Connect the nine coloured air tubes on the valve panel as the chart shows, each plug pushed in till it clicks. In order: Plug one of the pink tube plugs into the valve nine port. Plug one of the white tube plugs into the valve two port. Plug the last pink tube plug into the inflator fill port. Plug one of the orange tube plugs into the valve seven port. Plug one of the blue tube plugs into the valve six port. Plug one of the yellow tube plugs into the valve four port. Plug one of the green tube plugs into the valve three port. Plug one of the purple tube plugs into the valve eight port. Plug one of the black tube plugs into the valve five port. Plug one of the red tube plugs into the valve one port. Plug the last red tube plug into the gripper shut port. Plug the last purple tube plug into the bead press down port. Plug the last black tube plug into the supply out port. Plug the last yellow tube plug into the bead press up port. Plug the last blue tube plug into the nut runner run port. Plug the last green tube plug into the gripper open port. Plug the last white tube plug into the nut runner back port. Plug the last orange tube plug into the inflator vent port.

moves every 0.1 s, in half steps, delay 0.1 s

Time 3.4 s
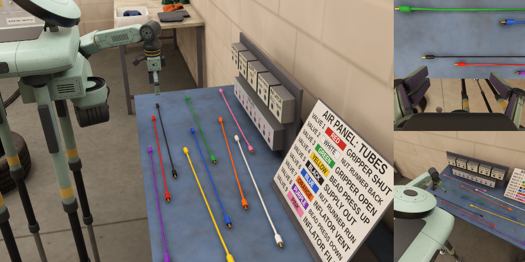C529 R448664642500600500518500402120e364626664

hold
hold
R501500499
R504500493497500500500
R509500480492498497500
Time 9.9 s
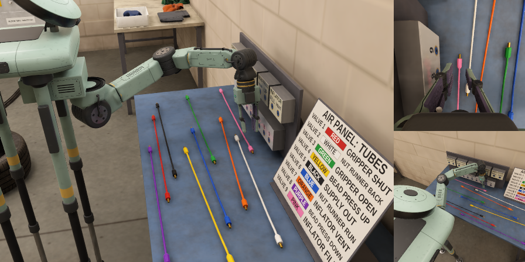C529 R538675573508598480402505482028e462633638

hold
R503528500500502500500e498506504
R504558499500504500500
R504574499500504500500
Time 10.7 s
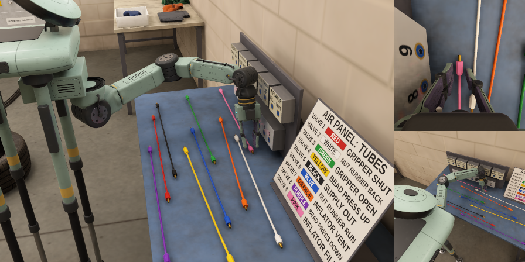C529 R539692573508598480401505486028e463640640

R500510500
hold
hold
R500502500500500500473
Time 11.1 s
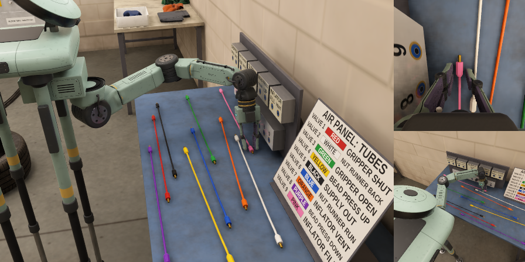C529 R539693572508598480401505486028e463641640

hold
hold
hold
hold
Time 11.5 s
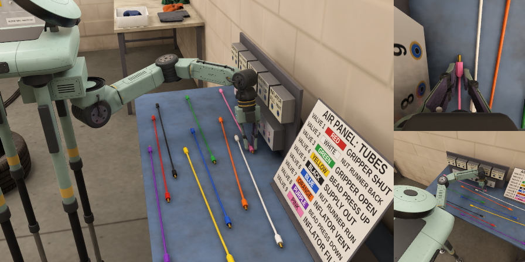C529 R539693573508598481401505486015e463641640

R500502500
hold
hold
hold
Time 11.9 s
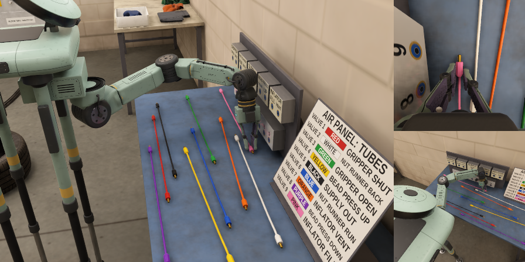C529 R539693573508598481401505486014e463641640

hold
R497480500
R493456498500498500500
R492438497500488500500e492464497
R492436494500476500500e490456495
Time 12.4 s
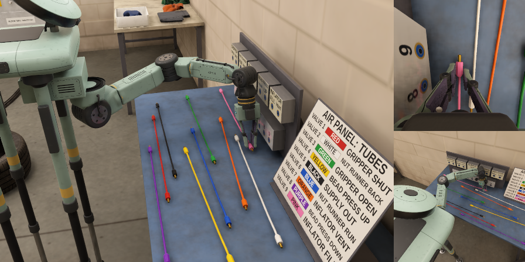C529 R539689572508598480401505485014e463639640

R493446493499458501500e489454494
R495460494500442503500
R495468494500434503500e495476494
R495472491500434503500e500490494
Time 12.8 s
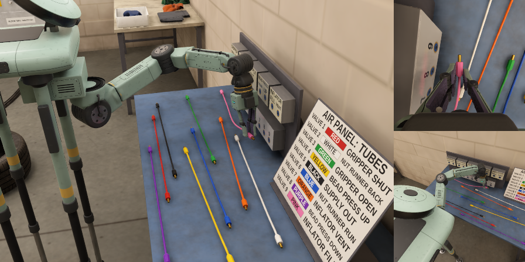C529 R537678571513598484410504456014e460630639

R492474488500432503500e506498492
R492476486499432501500e507496487
R489482483499432501500e505486485
R486486480497432503500e512496483
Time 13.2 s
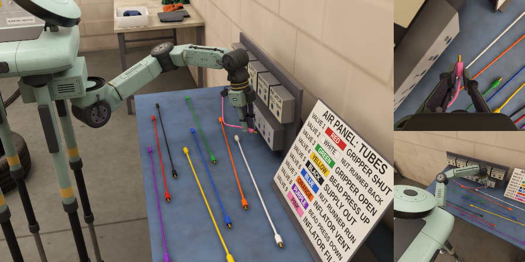C529 R535672569518598491443503418014e461628637

R487492477497432503500e513498482
R485500476499434501500e509488478
R489508474499440501500e514490474
R499516473499446501500e523512472
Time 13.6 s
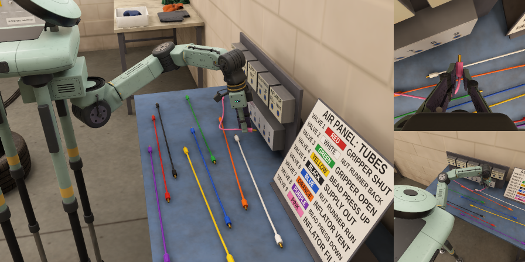C529 R532670564519598499489501401014e463626633

R522530479499464501500e529528473
R539540488500482500500
R542538498
R537530504499498499500
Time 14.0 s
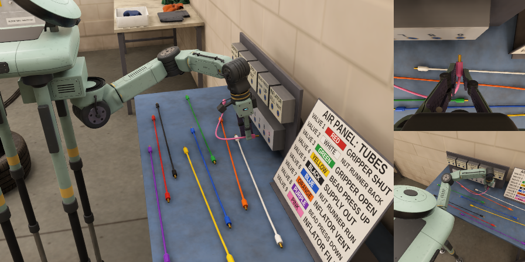C529 R536676560518598503517500402014e469630627

R521516505
hold
hold
hold
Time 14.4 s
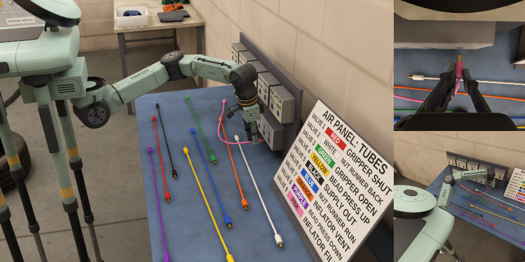C529 R541680560518598503518500402014e470633625

R510500502501498499500
R518500502
R520500503
R517500503
